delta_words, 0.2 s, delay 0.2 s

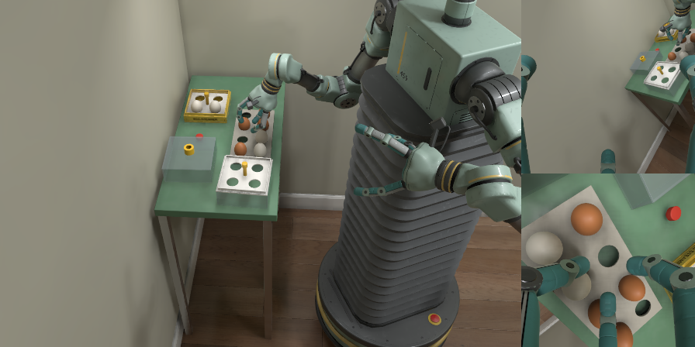R -48 1112 1340, -42 91 -2, -39 -16 91, 42, tips 0 -29 146, 25 15 146, -25 14 147. L 217 734 784, -76 21 61, 64 17 75, 142, tips 0 82 147, 71 -41 147, -71 -41 147. Base. Camera 1217, -1 71 70, 100 1 0

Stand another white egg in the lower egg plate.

R right 42 down 16 near 58 tipnear 1 cw 2 tipleft 2 open 1t500501500i500500500m500500500 L near 1 tipaway 0 B500500500
